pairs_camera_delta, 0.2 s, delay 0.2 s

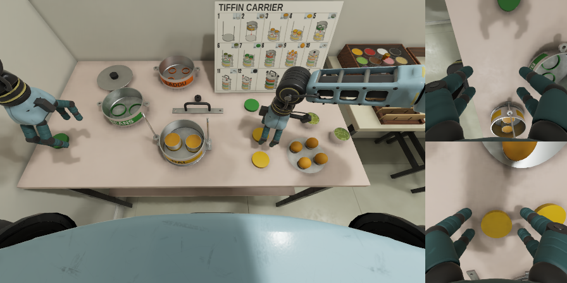R 193 -33 623, 0 45 89, -25 86 -44, 71, tips 19 -44 131, 19 43 131, -19 43 131, -19 -43 131. L -400 -33 481, 0 45 89, 9 -89 45, 67, tips 18 42 131, 19 -42 131, -19 -42 131, -19 42 131. Base. Head 0 63. Camera 575, 0 -45 -89

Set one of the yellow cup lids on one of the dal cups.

R: position x=+0 y=+10 z=+18 rotation rx=-0.1 ry=+0.0 rz=+0.0 grip=+1 thumb thumb_x=+0 thumb_y=+0 thumb_z=+0 index index_x=+0 index_y=+0 index_z=+0 middle middle_x=+0 middle_y=+0 middle_z=+0 ring ring_x=+0 ring_y=+0 ring_z=+0 | L: position x=+0 y=+0 z=+0 grip=+1 thumb thumb_x=+0 thumb_y=+0 thumb_z=+0 index index_x=+0 index_y=+0 index_z=+0 middle middle_x=+0 middle_y=+0 middle_z=+1 ring ring_x=+0 ring_y=+0 ring_z=+0 | base forward=+0 left=+0 turn_left=+0.0 | head pan=-0.1 tilt=-0.1
